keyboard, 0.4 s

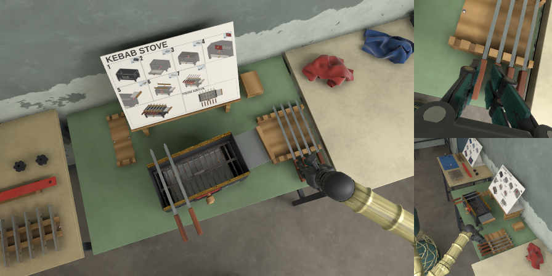R 362 1136 230, -13 89 43, 96 0 29, 20. Base. Camera 1221, 0 96 29, 100 0 0

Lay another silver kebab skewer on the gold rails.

> a4 f33 w15
